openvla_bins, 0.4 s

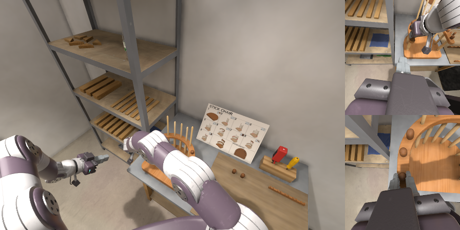R -159 200 952, 19 26 95, 94 24 -25, 21. L -341 219 789, 53 -1 85, 75 48 -46, 0. Base. Camera 1776, 0 -73 -69

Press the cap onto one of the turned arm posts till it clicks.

127 130 129 159 137 120 0 128 128 128 128 128 128 1 128 128 128
